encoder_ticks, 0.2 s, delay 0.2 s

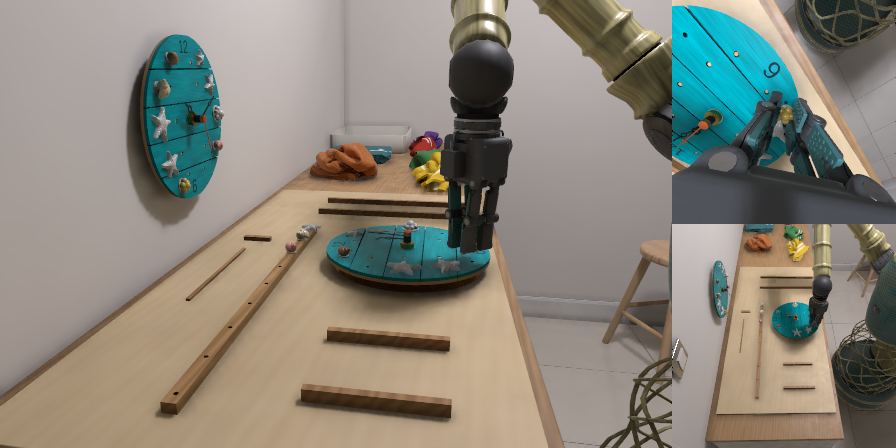R joints 140 23 48 127 -57 -54 53, 533 -23 79, 0 0 -100, -38 93 0, 16. Torso joints 472. Base. Camera 775 709 317, -6 -96 -28, -100 6 -1
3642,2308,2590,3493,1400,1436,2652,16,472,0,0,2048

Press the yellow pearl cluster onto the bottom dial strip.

3637,2308,2586,3506,1387,1446,2665,9,472,0,0,2048
